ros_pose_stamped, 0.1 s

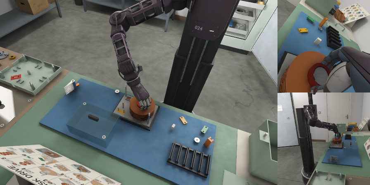R 451 -178 107, -1 2 -100, 41 91 1, 48, tips 13 10 104, 19 71 105, 3 71 105, -11 66 102, -23 67 91. Base. Camera 987 -20 799, -63 -22 -74, -37 93 5
pose: {position: {x: 0.4515, y: -0.1776, z: 0.1066}, orientation: {x: -0.207, y: -0.978, z: -0.006, w: 0.009}}
gripper: {position: 0.0480}
thumb: {thumb_x: 0.0127, thumb_y: 0.0104, thumb_z: 0.1045}
index: {index_x: 0.0185, index_y: 0.0706, index_z: 0.1053}
middle: {middle_x: 0.0032, middle_y: 0.0713, middle_z: 0.1052}
ring: {ring_x: -0.0106, ring_y: 0.0659, ring_z: 0.1019}
little: {little_x: -0.0234, little_y: 0.0674, little_z: 0.0913}
base: {forward: 0.0000, left: 0.0000, turn_left: 0.000}

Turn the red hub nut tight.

pose: {position: {x: 0.4517, y: -0.1772, z: 0.1073}, orientation: {x: -0.296, y: -0.955, z: -0.007, w: 0.008}}
gripper: {position: 0.0327}
thumb: {thumb_x: 0.0169, thumb_y: 0.0520, thumb_z: 0.0894}
index: {index_x: 0.0170, index_y: 0.0447, index_z: 0.1003}
middle: {middle_x: 0.0040, middle_y: 0.0562, middle_z: 0.1022}
ring: {ring_x: -0.0106, ring_y: 0.0633, ring_z: 0.1019}
little: {little_x: -0.0233, little_y: 0.0658, little_z: 0.0913}
